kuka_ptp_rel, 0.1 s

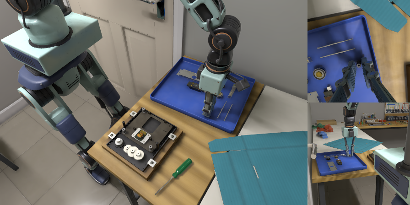R joints -14 54 -3 84 3 42 9, 590 118 32, 0 0 -100, 1 -100 0, 16. Torso joints 388. Base. Camera 701 -335 585, -39 52 -75, 84 54 -6

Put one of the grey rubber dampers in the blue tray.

GRIP(18.7)
